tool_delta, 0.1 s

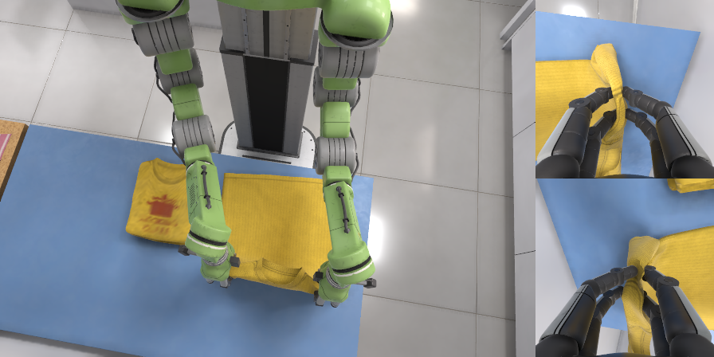R -121 1048 77, 1 98 -21, 21 20 96, 0, tips 20 10 139, 18 18 152, -18 6 147, -18 -7 149. L 135 1050 32, -9 98 -19, -13 -20 -97, 0, tips 18 1 147, 18 -13 148, -18 -7 149, -18 6 146. Base. Camera 2000, -1 95 30, 100 1 0

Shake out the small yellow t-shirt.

R500498502500500500501t498508496i500450468m500464477r500538474 L500502502500500500500t500475484i500539476m500540473r500468479 B500500500
